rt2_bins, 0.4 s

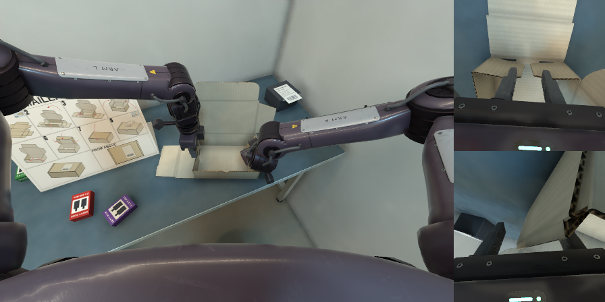R 525 -112 849, 71 -6 -70, -29 88 -37, 76. L 493 114 879, 1 -1 -100, 100 -2 1, 38. Base. Head 0 56. Camera 120 -2 1420, 56 0 -83, 0 -100 0

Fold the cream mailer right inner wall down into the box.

0 128 129 128 127 128 128 197 128 129 128 128 128 128 153 128 128 128 128 128
